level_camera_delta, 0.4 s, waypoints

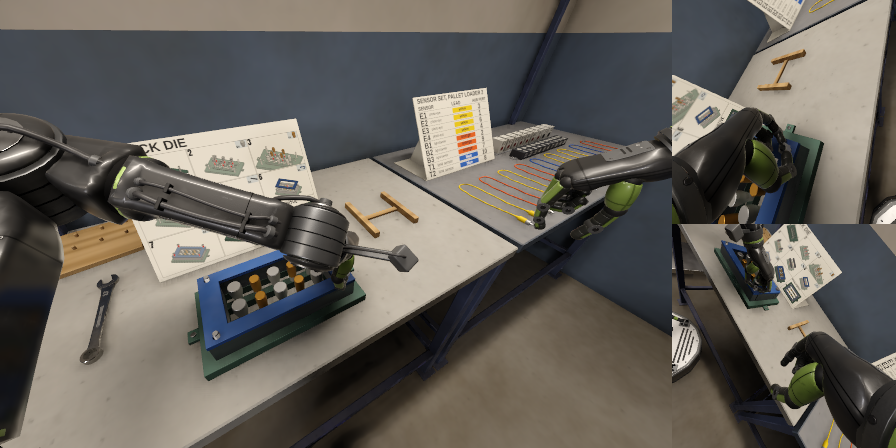R 356 238 293, 0 100 0, -87 0 50, 19, tips 15 23 124, 15 71 126, 7 43 74, -10 40 66, -21 40 60. L 14 369 303, -2 100 3, -25 3 -97, 5, tips 19 -32 106, 19 -59 107, 6 -45 63, -10 -43 56, -22 -42 51. Base. Camera 439, 0 62 78, 100 0 0

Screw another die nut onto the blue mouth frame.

R501501500500500500501t500500500i500500499m500500500r500500500l500500500 L502500501501545499495t501491496i501508496m500501501r500501500l500500500 B500500500
